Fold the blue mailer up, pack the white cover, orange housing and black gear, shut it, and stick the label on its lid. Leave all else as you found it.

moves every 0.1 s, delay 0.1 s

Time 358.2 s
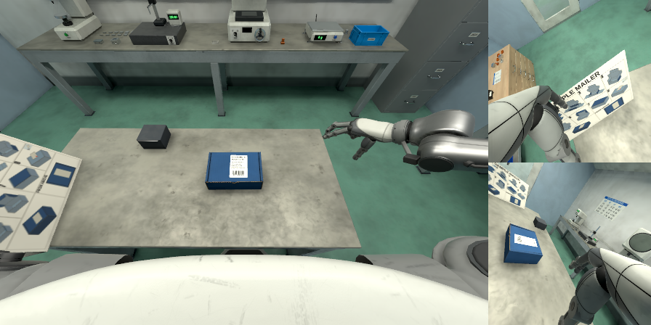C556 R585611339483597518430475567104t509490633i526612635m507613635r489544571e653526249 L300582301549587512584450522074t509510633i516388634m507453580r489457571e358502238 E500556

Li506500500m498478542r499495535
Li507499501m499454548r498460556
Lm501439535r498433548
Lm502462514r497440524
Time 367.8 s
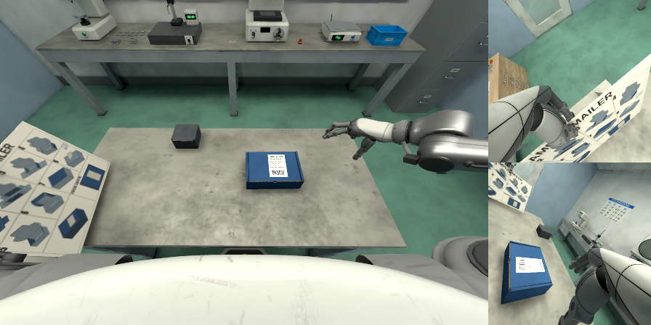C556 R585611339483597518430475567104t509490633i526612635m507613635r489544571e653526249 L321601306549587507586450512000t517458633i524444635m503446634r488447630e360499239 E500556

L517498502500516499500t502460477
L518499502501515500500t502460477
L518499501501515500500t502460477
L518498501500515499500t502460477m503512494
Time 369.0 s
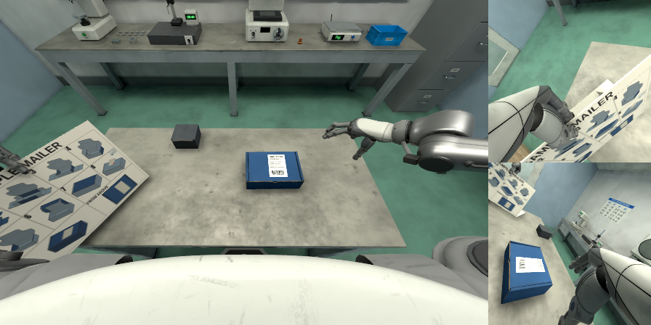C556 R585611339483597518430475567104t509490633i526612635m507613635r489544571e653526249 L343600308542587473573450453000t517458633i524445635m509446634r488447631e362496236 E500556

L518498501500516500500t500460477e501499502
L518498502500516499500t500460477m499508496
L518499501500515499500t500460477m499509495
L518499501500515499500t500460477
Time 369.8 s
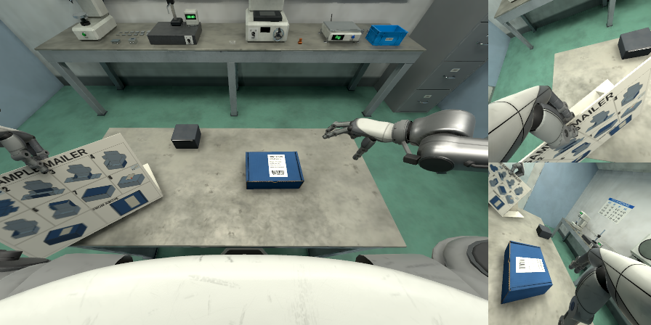C556 R585611339483597518430475567104t509490633i526612635m507613635r489544571e653526249 L358600310525587457544450425000t517458633i524445635m507445634r489447631e362496236 E500556

L519499501500516499500t500460477
L518499501500516500500t500460477
L518498501500515500500t500460477
L519498500500515499500t500460477
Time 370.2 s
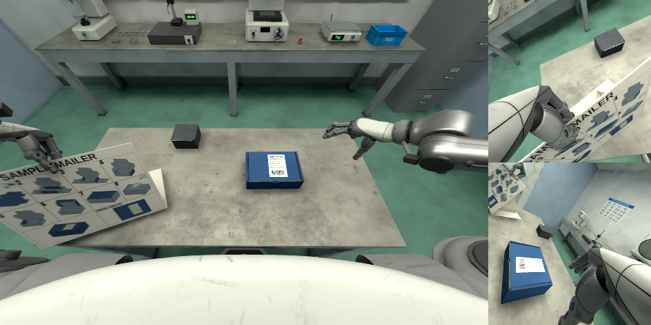C556 R585611339483597518430475567104t509490633i526612635m507613635r489544571e653526249 L365600310514587452525450417000t517458633i524445635m507445634r489447631e360498236 E500556

L518499500500515499500t500460477
L516502500500513500500t500460477
L511507500500509500500t500460477
L506511501499505499500t500460477
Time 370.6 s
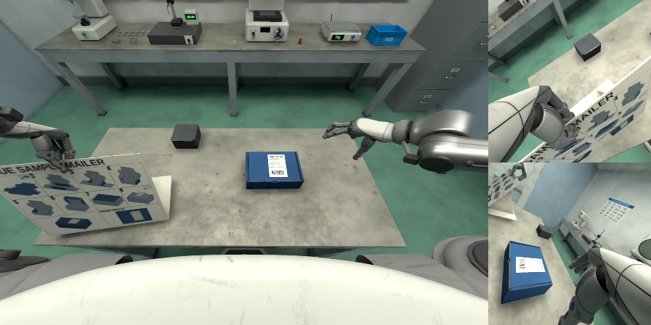C556 R585611339483597518430475567104t509490633i526612635m507613635r489544571e653526249 L372601311503587451506450413000t517458633i524445635m507445634r489447631e358501237 E500556

L502512501t500460477
L500511503500500500500t500460477
L500508506t500460477
L500506509t500460477
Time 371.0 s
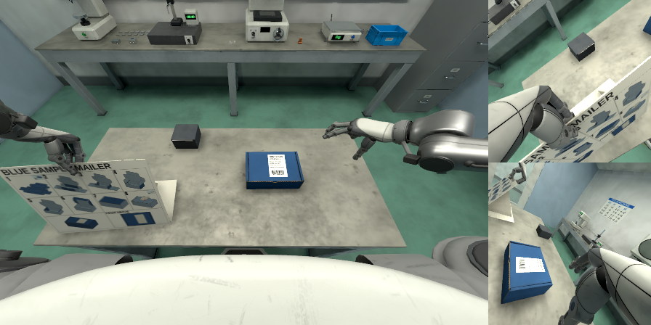C557 R585611339483597518430475567104t509490633i526612635m507613635r489544571e653526249 L374606312502586450502450414000t517458633i524445635m507445635r489446631e355507239 E500556

L500506510t500460477
L500505508t500460477
Lt500460477
Lt500460477i495523487
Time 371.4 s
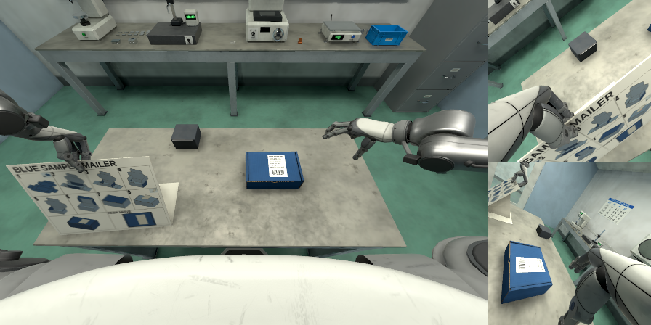C557 R585611339483597518430475567104t509490633i526612635m507613635r489544571e653526249 L374609316502586450502450414000t517458633i524445635m507445635r489446631e351516241 E500556

Lt499460477
Lt499460477
L500500498t498478491i497512494m500504498r500503499
Lt500499500i500500501m500501500r500500501
Lt500501500i500499500m500499500r500499500
hold
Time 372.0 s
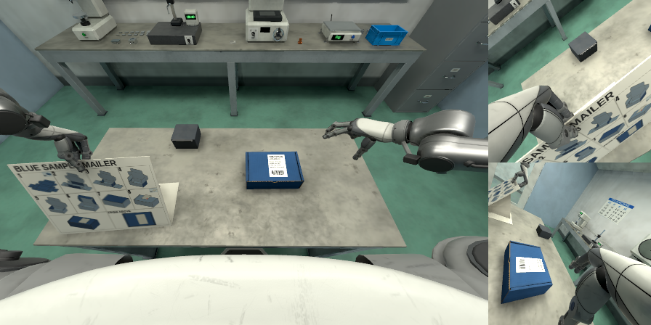C556 R585611339483597518430475567104t509490633i526612635m507613635r489544571e653526249 L374609317502587450502450413000t517459634i523444635m507445635r489445632e351517241 E500556

Lt500500499i500499499m500499499r500499499
Lm500498500r500498500
Lt499504499i500495500m500494500r500495500
Lt499508500i501489500m500490501r500491500
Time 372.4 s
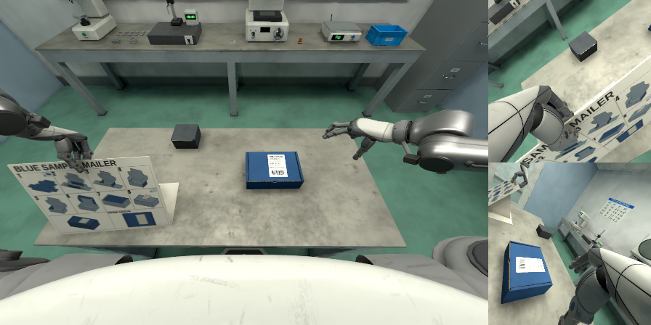C556 R585611339483597518430475567104t509490633i526612635m507613635r489544571e653526249 L374609316502586450502450414002t517461633i524443635m507442635r489443631e351517241 E500556

Lt498511500i501487500m500488500r500491499
Lt498511501i500487500m500488500r500490500
Lt498510500i500489500m500488500r500488500
Lt498510501i500489501m500488501r500487501
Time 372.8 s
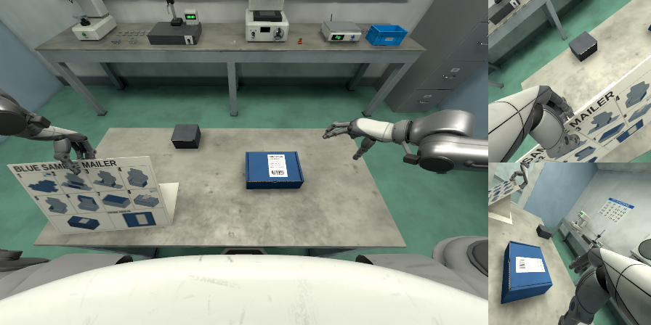C556 R585611339483597518430475567104t509490633i526612635m507613635r489544571e653526249 L374609316502587450502450414029t515473634i525428635m507428635r489432631e351517241 E500556

Lt498510500i500489500m500489500r500487500
L500499499t498511500i500489500m500489500r500486500
Lt498511500i500489500m500489500r500486500
Lt498511500i500489500m500489500r500487500
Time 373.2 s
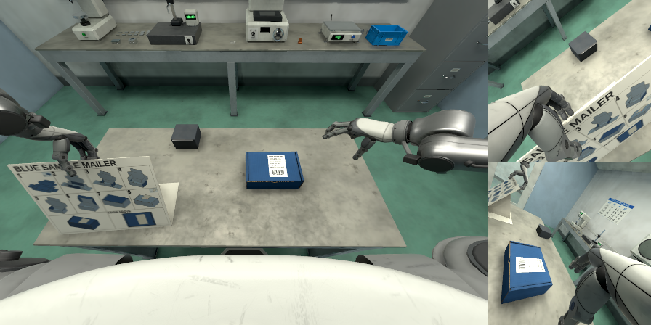C556 R585611339483597518430475567104t509490633i526612635m507613635r489544571e653526249 L374609317502587450502450414055t513485634i525414635m507414635r489415631e351517241 E500556

Lt498511500i500489500m500489500r500488500
Lt498511500i500489500m500489500r500489500
Lt498511500i500489500m500489500r500489500
Lt498511499i500489500m500489500r500489500
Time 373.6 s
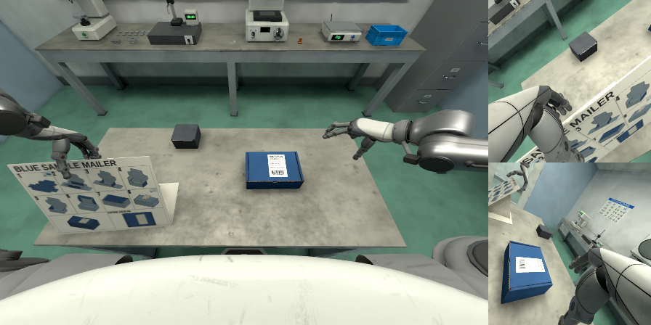C556 R585611339483597518430475567104t509490633i526612635m507613635r489544571e653526249 L374609317502587450502450414084t510499634i525400636m507400635r489399631e351517241 E500556

Lt499509499m499489500r500491500
Li500494500r500493500
hold
Lm500499500
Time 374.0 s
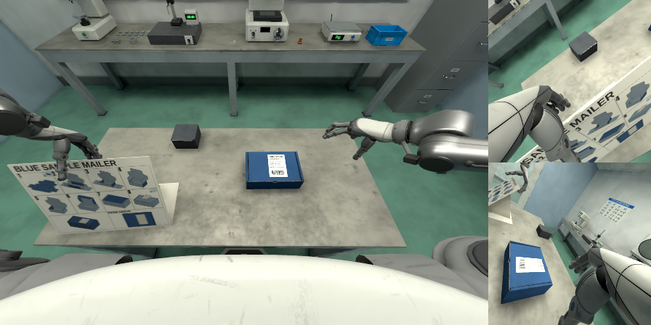C556 R585611339483597518430475567104t509490633i526612635m507613635r489544571e653526249 L374609317502587450502450414104t509510633i525388635m506388635r489388632e351517241 E500556

hold
hold
L500492503i500498499
L500478511
L500469516
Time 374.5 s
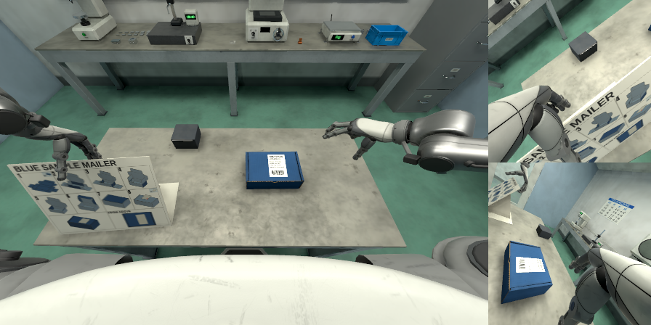C556 R585611339483597518430475567104t509490633i526612635m507613635r489544571e653526249 L374608317502587450502450413104t509510633i525390636m506387635r489387632e351517241 E500556

L500466518
L499465517
L499465516
L500465514
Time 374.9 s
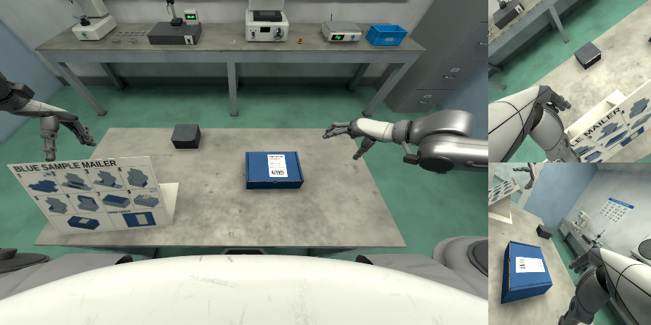C557 R585611339483597518430475567104t509490633i526612635m507613635r489544571e653526249 L373594325502587450503450413104t509510633i525392636m506387635r489387632e349522244 E500556

L500464513
L500472509
L501487504
hold
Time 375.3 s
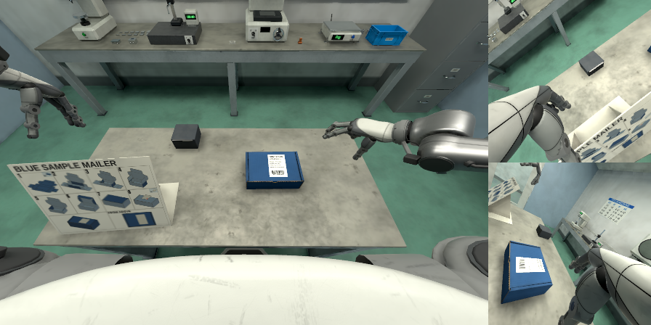C557 R585611339483597518430475567104t509490633i526612635m507613635r489544571e653526249 L373580331502587450502450413104t509510633i525392636m506387635r489387632e348529249 E500556

hold
hold
L500499498
hold
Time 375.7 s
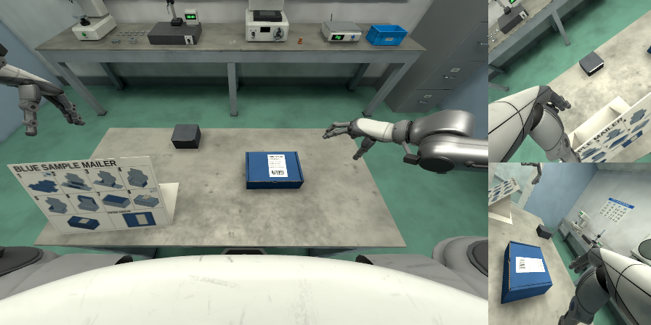C557 R585611339483597518430475567104t509490633i526612635m507613635r489544571e653526249 L373579331502587450502450413104t509510633i525392636m506387635r489387632e348529250 E500556

hold
hold
hold
hold
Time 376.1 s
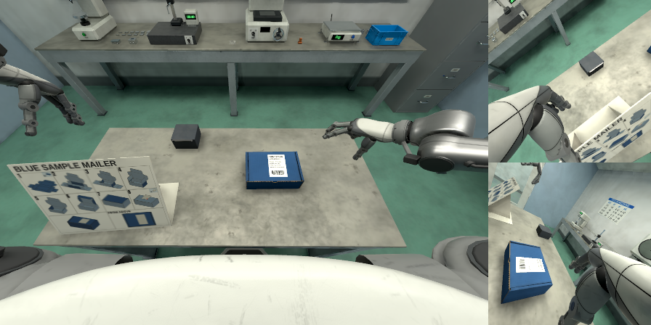C557 R585611339483597518430475567104t509490633i526612635m507613635r489544571e653526249 L373579331502587450502450414104t509510633i525392636m506387635r489387632e348529250 E500556

hold
hold
hold
hold
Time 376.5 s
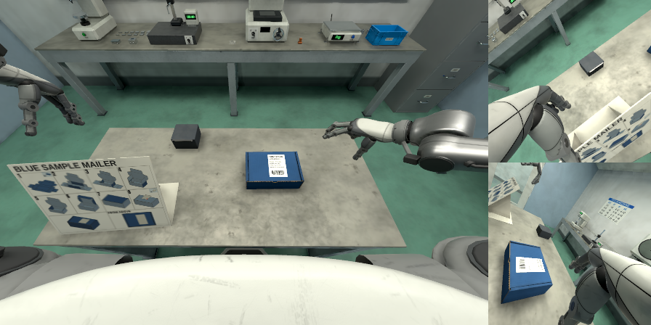C557 R585611339483597518430475567104t509490633i526612635m507613635r489544571e653526249 L373579331502587450502450414104t509510633i525392636m506387635r489387632e348529250 E500556

done
